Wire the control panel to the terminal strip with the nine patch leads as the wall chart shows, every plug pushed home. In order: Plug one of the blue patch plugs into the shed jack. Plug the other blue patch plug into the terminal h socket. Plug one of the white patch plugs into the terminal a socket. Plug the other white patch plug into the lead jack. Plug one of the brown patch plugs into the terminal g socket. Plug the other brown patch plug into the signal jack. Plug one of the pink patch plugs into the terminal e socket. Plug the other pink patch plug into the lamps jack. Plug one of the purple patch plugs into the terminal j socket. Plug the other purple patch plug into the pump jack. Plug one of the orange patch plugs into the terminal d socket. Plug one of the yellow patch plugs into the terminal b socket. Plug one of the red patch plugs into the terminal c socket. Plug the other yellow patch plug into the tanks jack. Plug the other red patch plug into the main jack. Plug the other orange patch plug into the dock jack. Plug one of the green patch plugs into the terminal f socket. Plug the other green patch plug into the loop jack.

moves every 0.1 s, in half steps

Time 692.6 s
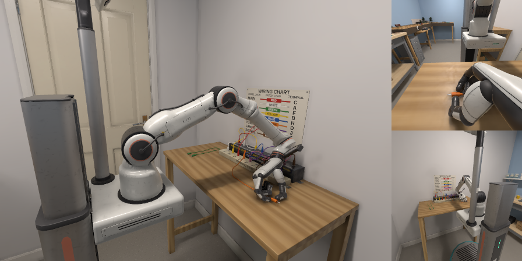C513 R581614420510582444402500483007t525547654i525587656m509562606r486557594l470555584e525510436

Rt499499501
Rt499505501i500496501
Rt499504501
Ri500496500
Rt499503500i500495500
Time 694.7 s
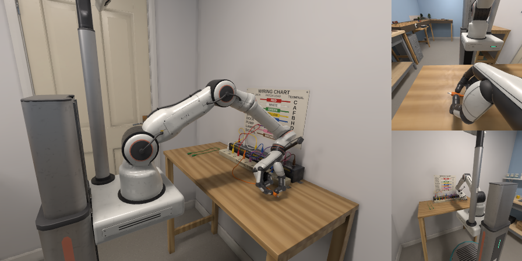C513 R581604423511585449401504485000t525552654i526580656m509563590r486560580l469559572e521502434

R487416553546516486500t500507497i501493497m500501499r500502499
R483422562553518485500
R484430565555520486500t500509496i501492496
R486438562555522486500
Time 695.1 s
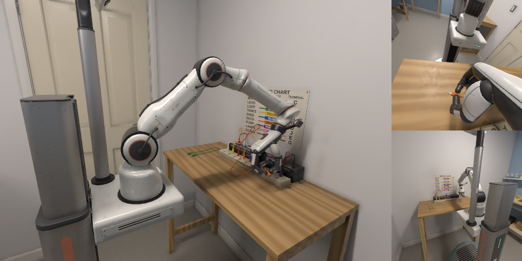C513 R578589437518596480402519502000t524552654i526579656m509564589r486561579l469559572e508484426

R491444562557524487500
R494448560557524487500
R498452562555524486500
R501454564553526485500
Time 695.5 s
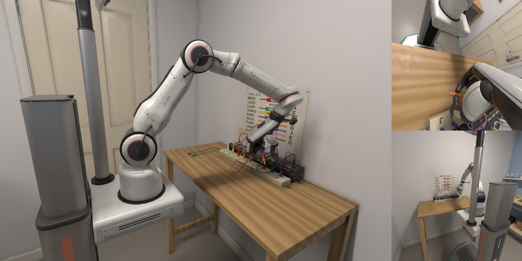C513 R578578452529595514407524527000t524553654i526579656m509564589r486561579l469559572e497474418

R505456566553526485500
R510456569554528484500
R514456574552530483500
R518458579548530482500
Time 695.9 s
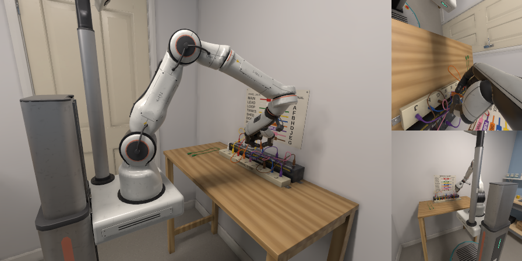C513 R581568469545580540418519554000t524553654i526579656m509564589r486561579l469559572e487468414

R525458587546532481500
R532460594545534480500
R537462602540534480500
R545482597531534484500
